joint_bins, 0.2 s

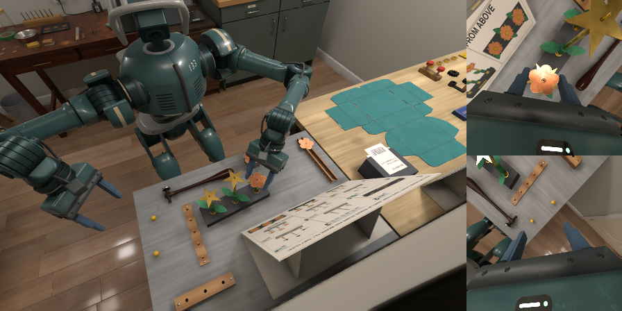R joints 147 86 -120 116 -72 92 -8, 378 -360 192, 27 23 -94, 65 -76 0, 74. L joints 85 28 -77 92 -88 77 -15, 503 19 91, 9 -41 -91, -98 -21 0, 57. Torso joints 287. Base. Camera 749 -252 694, -49 36 -79, 62 78 -2

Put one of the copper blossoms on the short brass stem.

128 128 128 128 128 128 128 172 128 128 128 128 128 128 128 168 128 128 128 128
